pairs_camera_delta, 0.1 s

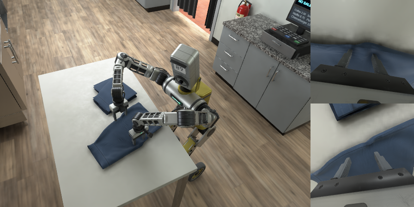R -226 84 1418, -1 72 70, 78 -44 46, 70. L -101 227 1338, -5 68 73, -77 43 -46, 58. Base. Camera 1937, 3 -70 -72

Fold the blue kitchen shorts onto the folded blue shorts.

R: position x=+0 y=+0 z=+0 grip=-12 | L: position x=+0 y=+1 z=+1 grip=+1 | base forward=+0 left=+0 turn_left=+0.0
